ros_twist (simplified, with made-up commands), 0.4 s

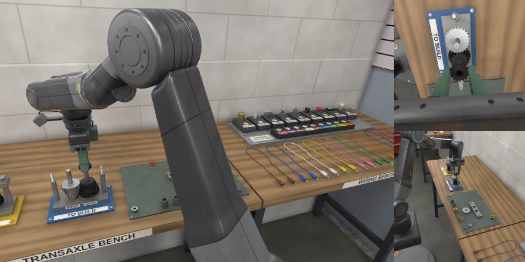R 551 251 127, 0 0 -100, 100 -3 0, 30. Base. Camera -138 215 564, 82 -36 -45, -38 -92 6

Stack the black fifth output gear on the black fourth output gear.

twist: {linear: {x: 0.002, y: 0.001, z: -0.089}, angular: {x: 0.00, y: 0.00, z: 0.00}}
gripper: {position: 0.020}
cmd_vel: {linear: {x: 0.000, y: 0.000}, angular: {z: 0.000}}
